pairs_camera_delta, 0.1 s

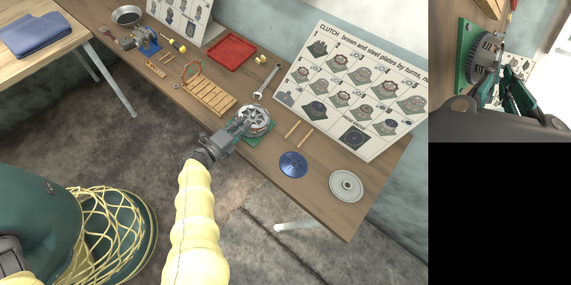R 98 -60 697, 68 -57 47, 12 -55 -83, 10. Base. Camera 691, -2 -42 -91

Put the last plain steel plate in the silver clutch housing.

position x=-9 y=+5 z=-13 rotation rx=+0.1 ry=+0.1 rz=-0.1
